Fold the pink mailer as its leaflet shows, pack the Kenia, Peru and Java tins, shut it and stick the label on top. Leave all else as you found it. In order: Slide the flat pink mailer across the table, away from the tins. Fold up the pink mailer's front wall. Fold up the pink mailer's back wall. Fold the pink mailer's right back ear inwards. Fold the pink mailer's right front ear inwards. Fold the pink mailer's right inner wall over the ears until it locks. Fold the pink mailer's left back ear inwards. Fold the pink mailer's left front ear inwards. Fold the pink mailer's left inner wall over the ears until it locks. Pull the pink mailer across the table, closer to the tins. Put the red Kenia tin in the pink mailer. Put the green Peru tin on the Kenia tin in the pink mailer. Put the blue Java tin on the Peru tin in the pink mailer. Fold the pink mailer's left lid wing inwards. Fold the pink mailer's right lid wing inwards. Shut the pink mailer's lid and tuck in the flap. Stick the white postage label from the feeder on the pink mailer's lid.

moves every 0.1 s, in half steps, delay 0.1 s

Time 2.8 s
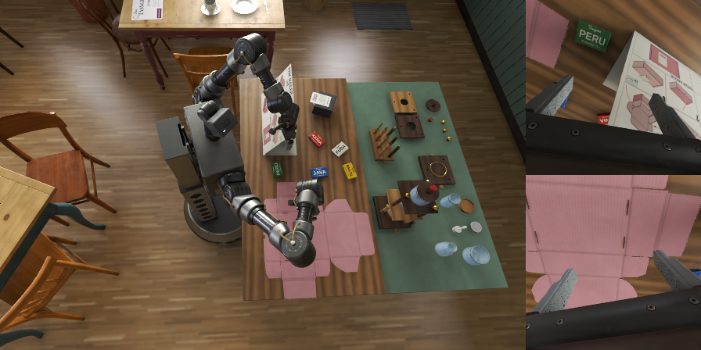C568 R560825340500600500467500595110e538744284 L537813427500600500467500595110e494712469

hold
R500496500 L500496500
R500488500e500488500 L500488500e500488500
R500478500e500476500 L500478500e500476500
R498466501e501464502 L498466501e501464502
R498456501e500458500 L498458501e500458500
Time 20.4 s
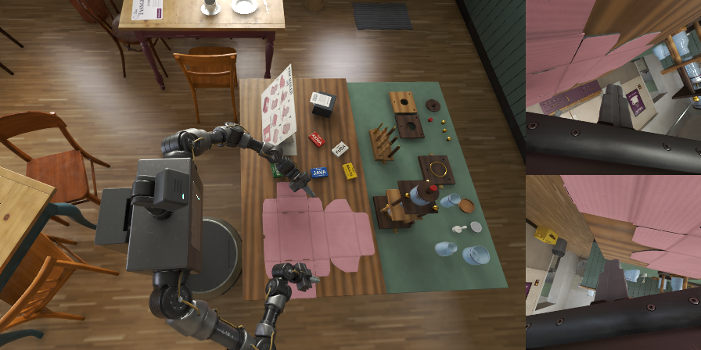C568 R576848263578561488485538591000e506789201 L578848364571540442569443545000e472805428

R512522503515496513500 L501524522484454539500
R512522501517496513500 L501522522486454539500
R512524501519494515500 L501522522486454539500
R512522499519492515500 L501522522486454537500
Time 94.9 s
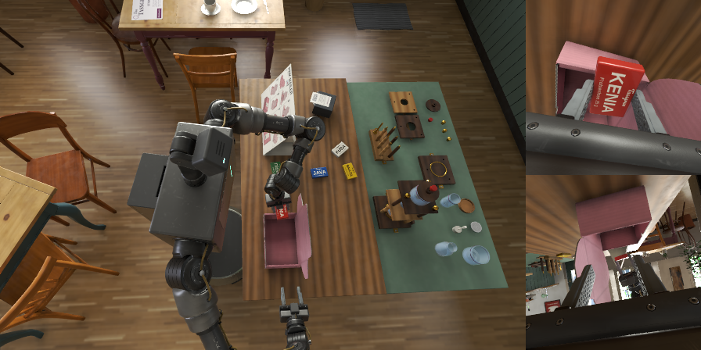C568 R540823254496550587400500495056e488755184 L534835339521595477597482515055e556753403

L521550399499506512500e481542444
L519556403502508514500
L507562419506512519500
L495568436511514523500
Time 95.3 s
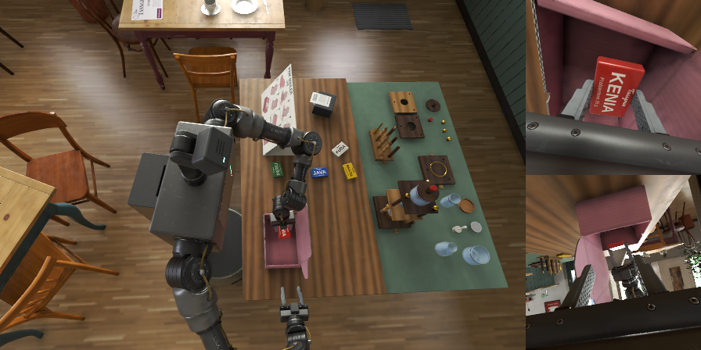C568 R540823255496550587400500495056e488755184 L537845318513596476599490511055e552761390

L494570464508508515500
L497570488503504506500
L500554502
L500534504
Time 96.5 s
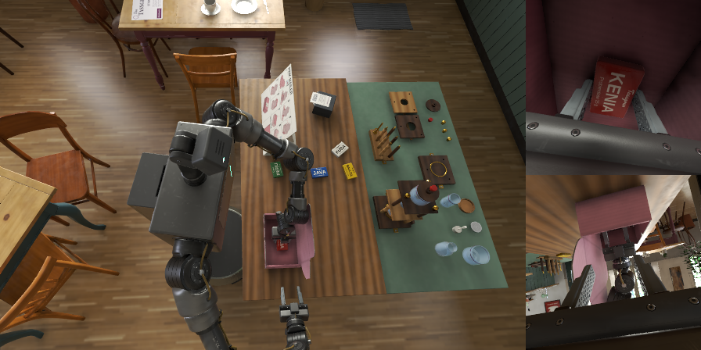C568 R540823255496550587400500495056e488755184 L536863310501598481600500504064e546769379

hold
L500476500
L500434500e524462501
L498410514496490496540e531458529
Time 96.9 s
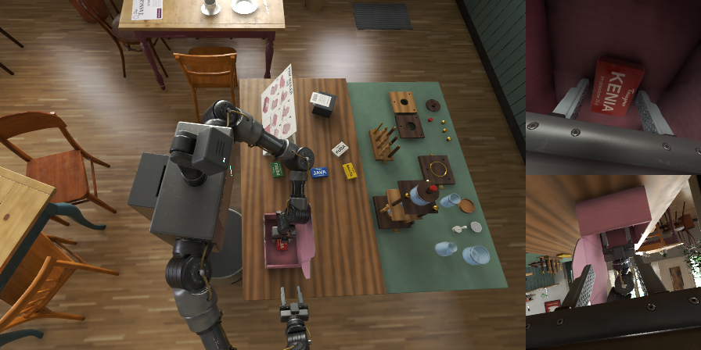C568 R540823255496550587400500495056e488755184 L536861310501598481600500504068e546769379

L489416542487472489540e522476570
L484438570478458484540e506500606
L488452588476450485534
L493466597479450488500
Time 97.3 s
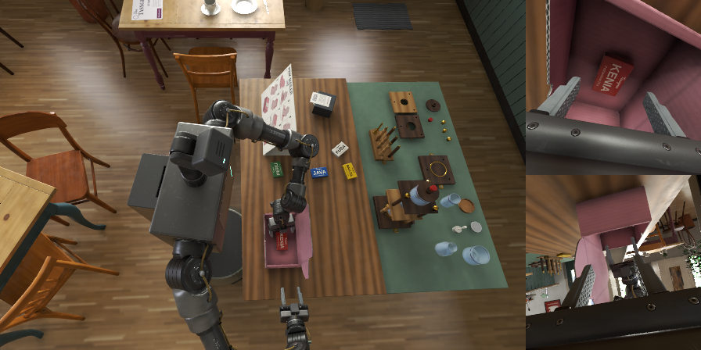C568 R540824254496550587400500495056e488755184 L535845319513595472597494524098e551764391

L502472602481450490500
L508476608483450492500
L513476609485450494500e459498632
L515474613487452495500e454486624
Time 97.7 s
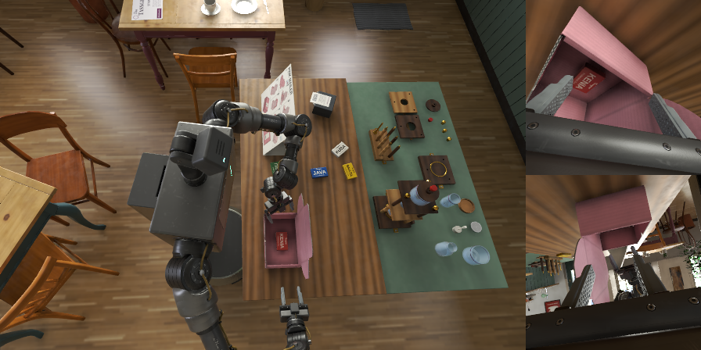C568 R540823254496550587400500495056e488755184 L535839339530590468582493557110e545766417

L515472613491454495500e449482619
L515472611493454495500e437484618
L513474611493452495500e417486620
L508478604493454495500e391496619
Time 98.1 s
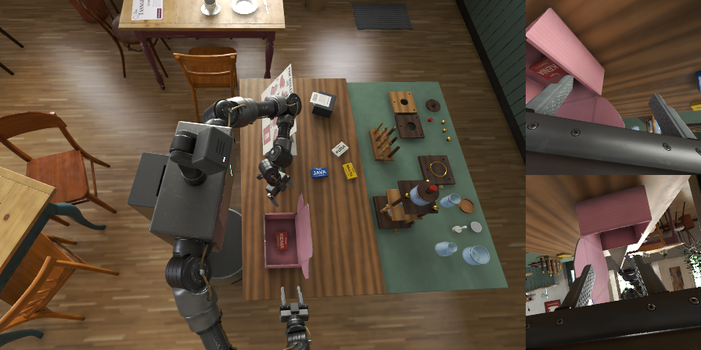C568 R540823255496550587400500495056e488754184 L538834362542587474559495581110e535763441

L505482596494458497500e366510610
L502488584494462497500e351522586
L500494570496468496500e350534562
L497500559498472498500e355546535
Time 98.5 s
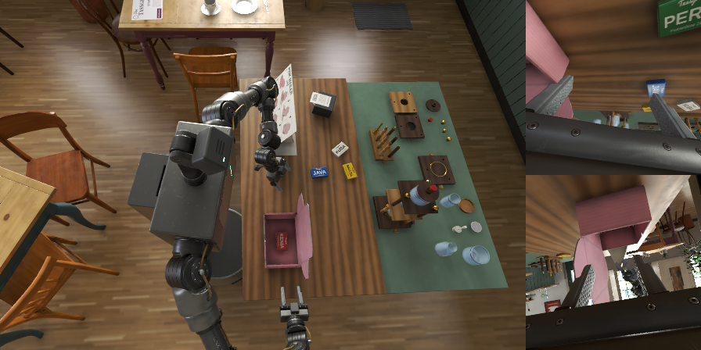C568 R540823255496550587400500495056e488755184 L539831381550585484533498594110e511764463

L498504553498472498500e360550512
L494514555496468500500e358554494
L483530566498462502500e359554480
L476544569499460506500e380544476
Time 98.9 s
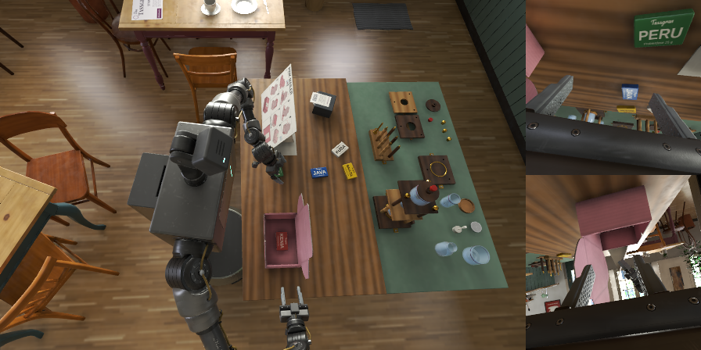C568 R540823254496550587400500495056e488755184 L537833392552585493513501599110e483773467

L469556566499460508500e419526479
L470558554499464510500e463508492
L475554541501470512500e492496503
L483540528501480510500e505492507
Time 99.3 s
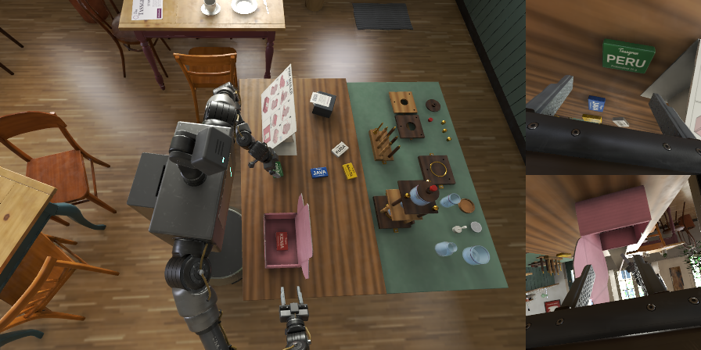C568 R540823255496550587400500495056e488755184 L530844404546588505486501599110e466778464

L491520513501490506500e505494506
Le502498502
hold
hold
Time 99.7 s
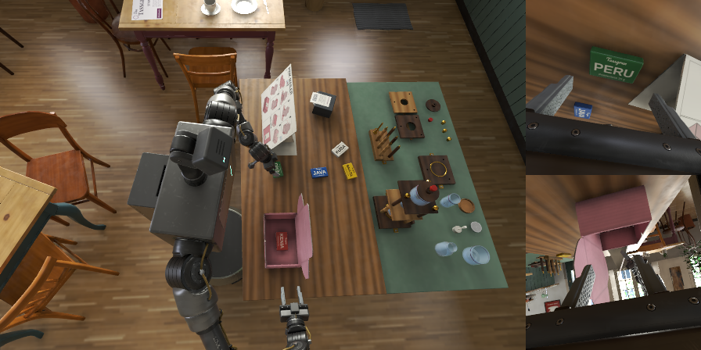C568 R540823255496550587400500495056e488755184 L529848407543590509479500598110e467777465

hold
hold
L506536501500498500500
L512568501
L514578502
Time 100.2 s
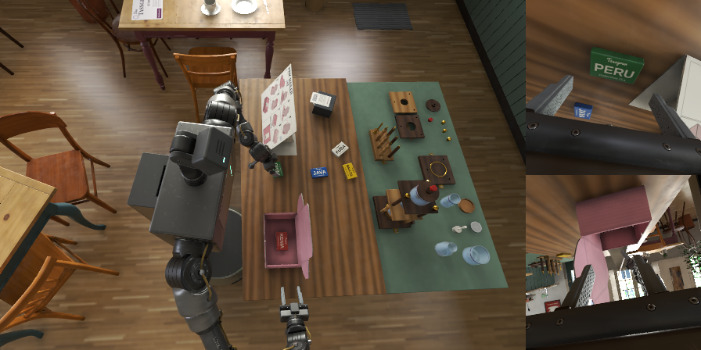C568 R540823255496550587400500495056e488755184 L529852407542590509479500598110e466780463

L512562503500500500469
L508542503
L504522502
L502508500
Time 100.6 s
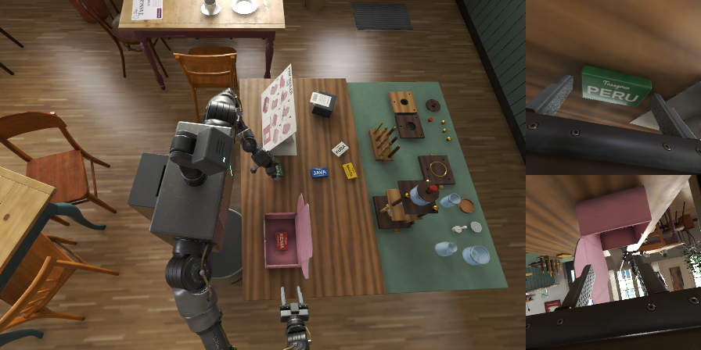C568 R540823255496550587400500495056e488755184 L532863407542590510479500598103e466783459

L500502500
hold
L500494500e507494505
L500458500e508480519
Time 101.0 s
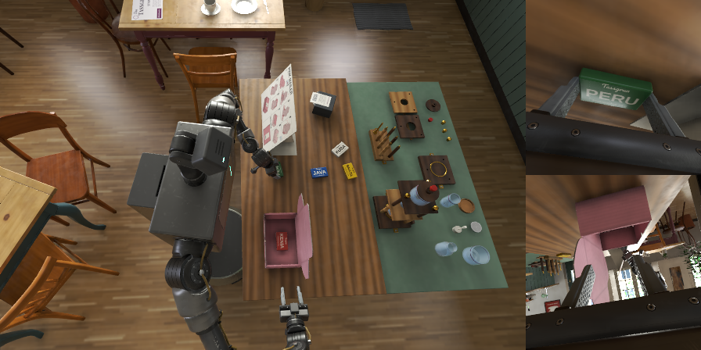C568 R540823255496550587400500495056e488755184 L532864407543590510479500598089e466783459

L502422502e507470529
L500432500
hold
L498496500
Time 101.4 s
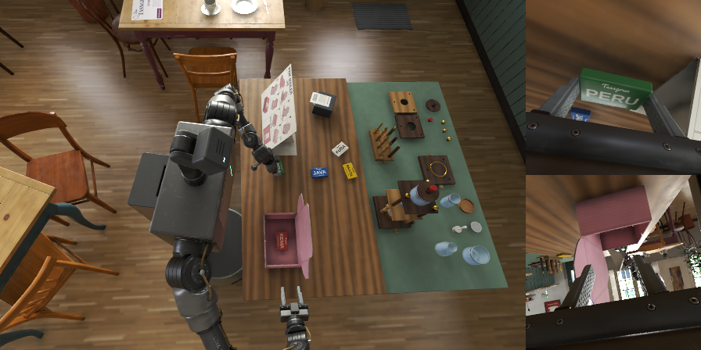C568 R540823255496550587400500495056e488755184 L532853407543590510479500598089e467779463

hold
hold
L500500500
L501496492498504498500
L505484457491520495500
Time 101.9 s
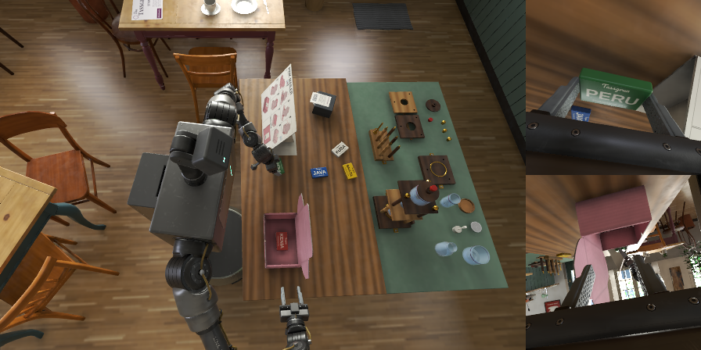C568 R540823255496550587400500495056e488755184 L532853407542590510479500598089e467779464

L507468417485538492500
L508458392485550490500
L503454387487554489500
L501456387491556491500
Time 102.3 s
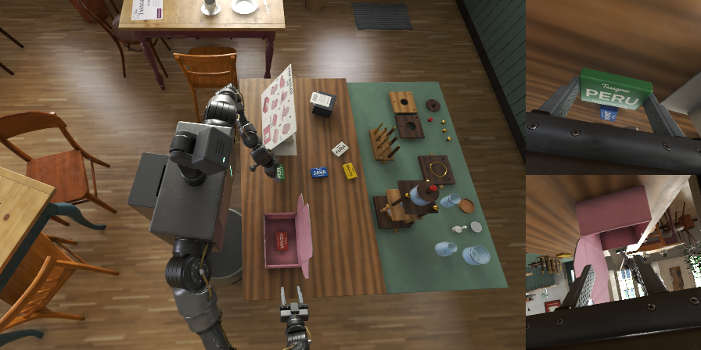C568 R540823255496550587400500495056e488755184 L533847394547588493501508600089e469780463

L501460387493558491500
L503466385495558491500
L503472387499558492500
L505480385501558492500
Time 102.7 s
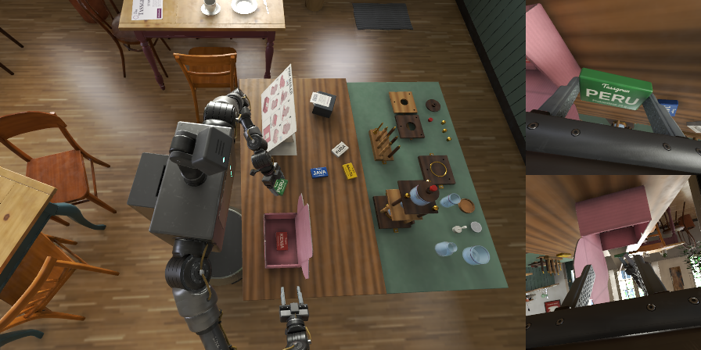C568 R540823255496550587400500495056e488755184 L534839371546584470540511591089e479784458

L507488386503556492500
L509498386505556493500
L509504388507556493500
L509514388507556495500
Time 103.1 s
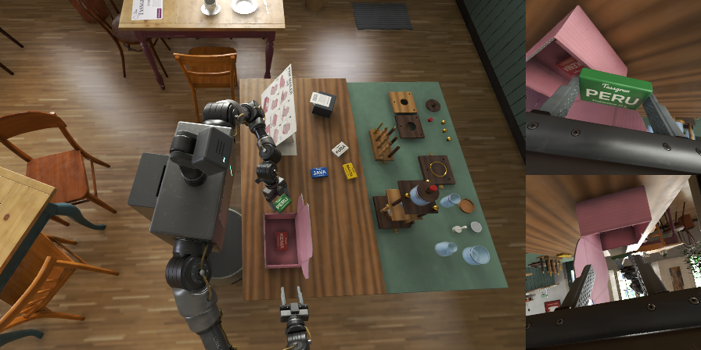C568 R540823255496550587400500495056e488755184 L535836347536582455573506568089e498789445

L507522388509556495500
L506530397512554497500e584502390
L503536401514554500500
L502544413519552504500
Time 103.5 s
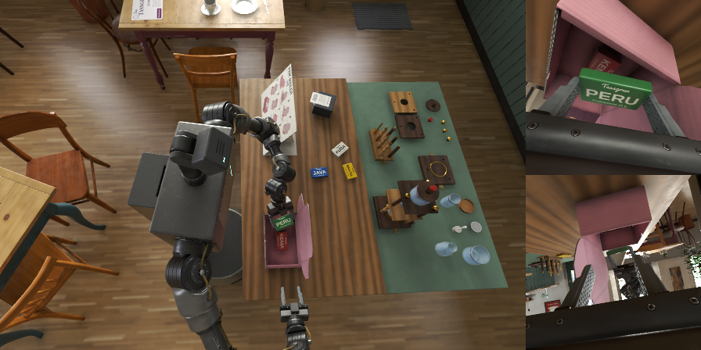C568 R540823255496550587400500495056e488755184 L536840325520584450594499535089e516792424

L502550427519546506500
L501558456513530505500
L498564484
L498552502
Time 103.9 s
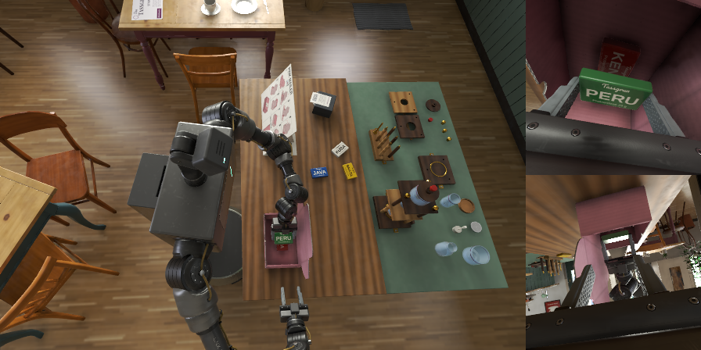C568 R540824254496550587400500495056e488755184 L537851310502590456600500504089e527790403

L498534504
L500514504
L500504500500500500500
hold
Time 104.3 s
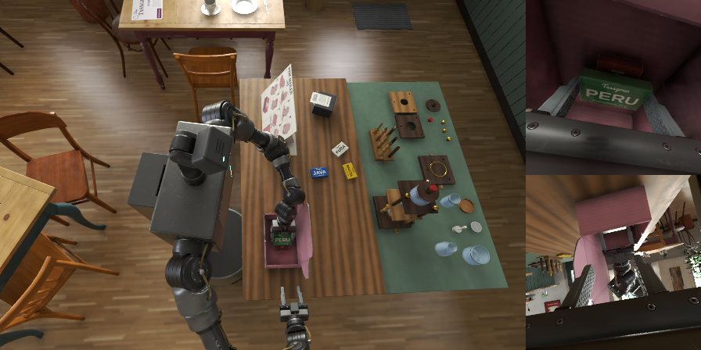C568 R540823255496550587400500495056e488755184 L537859310502590456600500504089e524792403

hold
L500500502
L500500502500500500513
hold
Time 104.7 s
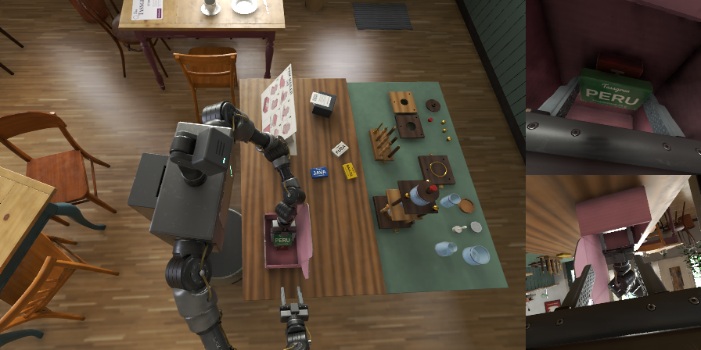C568 R540823254496550587400500495056e488755184 L537859310501590456600500504089e524792403

hold
hold
hold
hold
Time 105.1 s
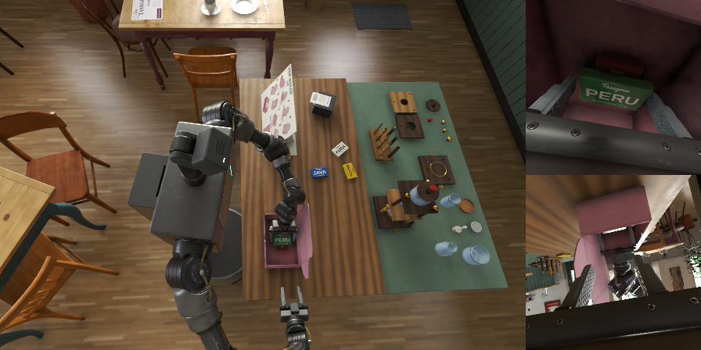C568 R540823254496550587400500495056e488755184 L537859310501590456600500504102e524792403

L500476500
L500436500
L496418519492492501480
L488434556480478502500
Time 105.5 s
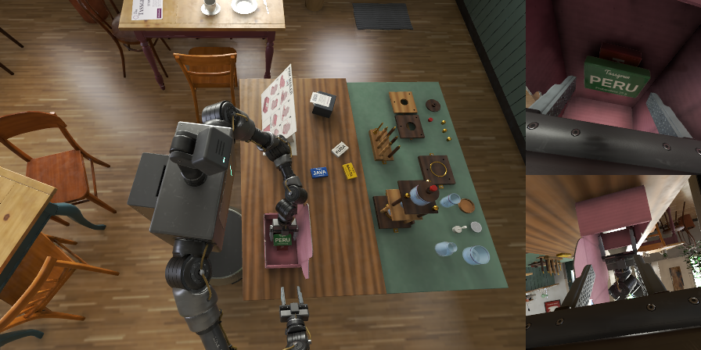C568 R540823255496550587400500495056e488755184 L537851310502590456600500504102e526791403

L486454590474464501500
L492462610475456497500
L505468614481450494500
L521476612487448491500
